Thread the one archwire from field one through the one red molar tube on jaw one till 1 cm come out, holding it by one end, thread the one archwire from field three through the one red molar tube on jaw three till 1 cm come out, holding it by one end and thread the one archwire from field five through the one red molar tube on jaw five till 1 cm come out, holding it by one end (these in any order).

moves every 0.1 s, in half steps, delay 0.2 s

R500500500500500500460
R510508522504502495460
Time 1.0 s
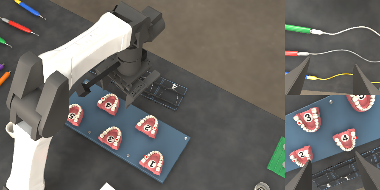C558 R490707375498600500421498561075 L374709465502600499421502561075

R526520560507504486460
R540536596513504479475
R554552627518506473500
R558564640520506472500
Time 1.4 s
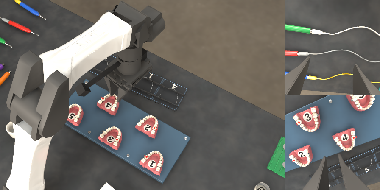C558 R490707376499600501421499561014 L374709465502600499421502561075

R557568635520506472500
R558566625519508475500
R555562615518506476500
R550560599515506480500
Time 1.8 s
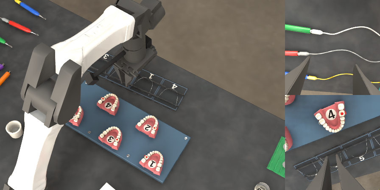C558 R496715393509599508421502562013 L374709465502600499421502561075

R541556583513506484500
R532548565
R524538549
R516528538
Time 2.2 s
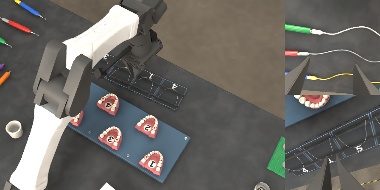C558 R502723405516598514423503563013 L374709465502600499421502561075

hold
R507514522503502493500
hold
hold
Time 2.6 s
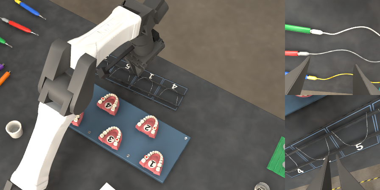C558 R503725408517597515423503564013 L374709465502600499421502561075

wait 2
R506514513
R512524504498500497500
R520536494493500497500
R524546489490500499500
R525556488
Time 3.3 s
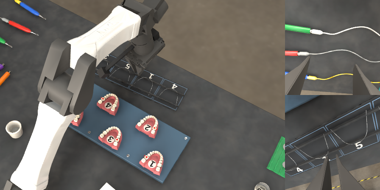C558 R504725408518597516423504564013 L374709465502600499421502561075

R521558488488498501500
R522550490
R522538493493498497500
R518532495
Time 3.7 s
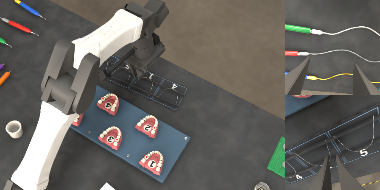C558 R505730407517598512423505564013 L374709465502600499421502561075

hold
hold
R514528496494500499500
hold
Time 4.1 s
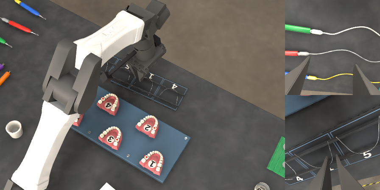C558 R505731407517598512423506563013 L374709465502600499421502561075

hold
hold
hold
hold
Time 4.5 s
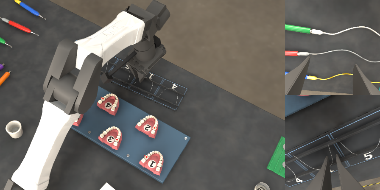C558 R505733407517598511423506563013 L374709465502600499421502561075

R512474504506500494500
R511442512512500492500
R508460509508500494500
R506484506503500498500
R505492504502500499500
hold
hold
hold
hold
R507468507507500496500
R507450510510500493500
R504466507507500496500
R502486503503500498500
R501492502502500499500
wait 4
R506462508508500494500
R508442512512500492500
R506460508508500494500
R503482505503500498500
R502490503502500499500
hold
hold
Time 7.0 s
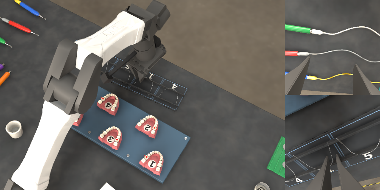C558 R505732407517598512423506563013 L374709465502600499421502561075

hold
hold
R502490503502500499487
hold
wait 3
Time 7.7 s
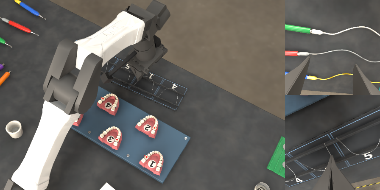C558 R505732407517598512423506563000 L374709465502600499421502561075

hold
R503464508507500496500
R503440505510500493500
R508422473506502491500
R514406435499504488500
R523400402499508484500
R536410377498510479500
R543434363494514477500
R544454364494512477500
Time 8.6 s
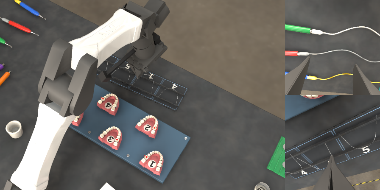C558 R505725403519597513424507564000 L374709465502600499421502561075

R541470374496510476500
R538476381496508476500
R538478388497508478500
R538480395499508477500
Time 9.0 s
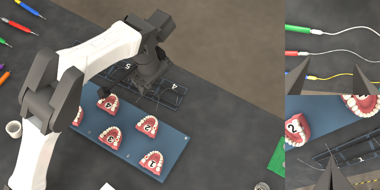C558 R509718383526596507429514569000 L374709465502600499421502561075

R538484407500506478500
R534490414499504481500
R530494429502502484500
R527496443
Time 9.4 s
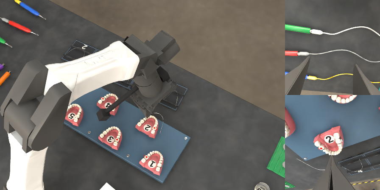C558 R511718366531595502434520573000 L374709465502600499421502561075

R521498457505498489500
R518498469507496493500
R514496478
R511496488
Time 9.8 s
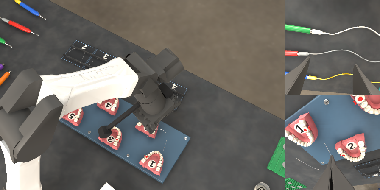C558 R514719356534594500437522574000 L374709465502600499421502561075

R508494494
hold
hold
hold
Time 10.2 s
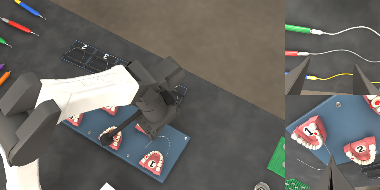C558 R515720353534594501436523574000 L374709465502600499421502561075

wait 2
R502514496506500501500
R502538492502504506500
R502548489503504508500
R502550489
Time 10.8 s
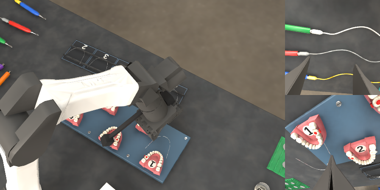C558 R515721353535594502436523573000 L374709465502600499421502561075

R503548493502504506500
R501540494
R502530499
hold
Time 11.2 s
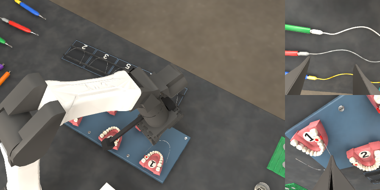C558 R515725351533594501437521575000 L374709465502600499421502561075

hold
hold
hold
hold
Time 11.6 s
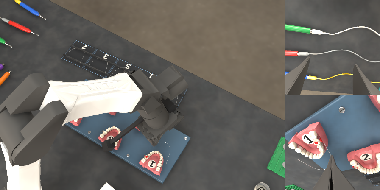C558 R516726351533594501437521575000 L374709465502600499421502561075

R501510497502502503500
R502500496504502502500
R503498498506504501500
R503498498
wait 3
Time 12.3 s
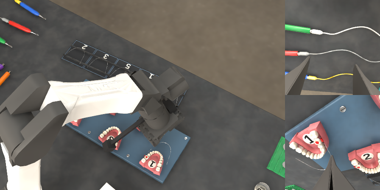C558 R516726351533594502438521576000 L374709465502600499421502561075

hold
hold
R502498499502498499500
R502496499499494498500
R503496501
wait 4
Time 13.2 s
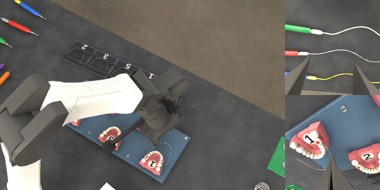C558 R516726351533594502437521575000 L374709465502600499421502561075

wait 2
R495498496498498501500
R489498491496500505500
R486498490
R485498488494500506500
R485496488494500506500
R486496490
R489496491
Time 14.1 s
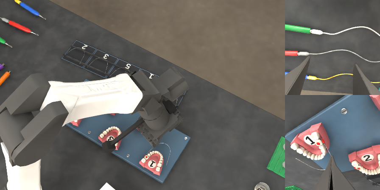C558 R515726350532595501437521575000 L374709465502600499421502561075

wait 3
R488500486492498503500
R484504477489498505500
R481504472487498506500
R479506468486496507500
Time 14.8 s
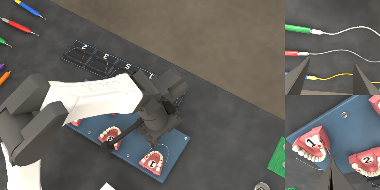C558 R514726350531595500436521574000 L374709465502600499421502561075

R477506470486496507500
R475506471484496508500
R477504472
R479502473487496506500
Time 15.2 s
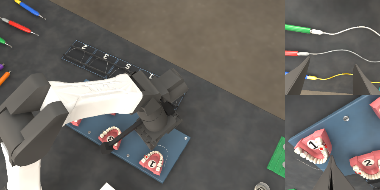C558 R513726348530596498436522573000 L374709465502600499421502561075

hold
hold
hold
R484498484492498506500
R486496490496500505500
hold
hold
hold
R486496490
hold
hold
R486496490
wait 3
R487496492
R487496492496500505500
R486496490
hold
hold
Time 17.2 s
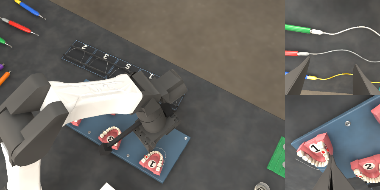C558 R512726348529596496435522573000 L374709465502600499421502561075

hold
hold
hold
R496496498498500501513
R500496500500500500500
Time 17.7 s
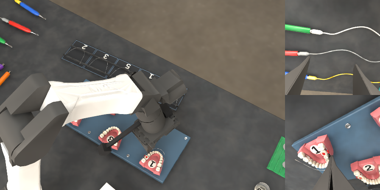C558 R512726347528596496435522573000 L374709465502600499421502561075

R507496496498500497500
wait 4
R503484491497502495500
R502474489497502492500
R501462487499502491500
R498454494501500490500
R484452530502498496500
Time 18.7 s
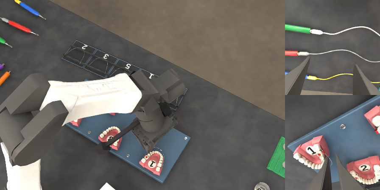C558 R511726348526596497435520573013 L374709465502600499421502561075

R470458573505494504500
R458464613506490508500
R453472638508488512500
R445492636506488516500
